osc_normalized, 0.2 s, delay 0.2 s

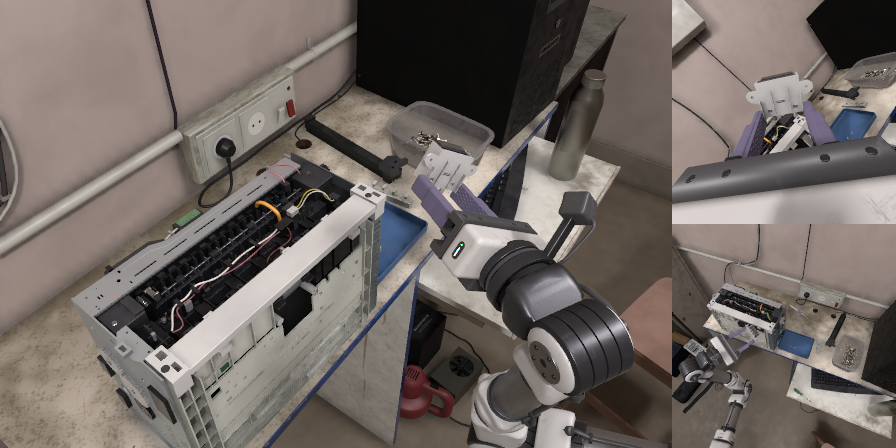R 734 48 1108, 86 -51 -3, -46 -75 -48, 49. Camera 543 493 1521, 44 -57 -70, -80 -60 -1

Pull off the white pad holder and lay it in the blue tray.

[0.122, -0.300, -0.150, 0.302, 0.277, -0.113, 0.28]
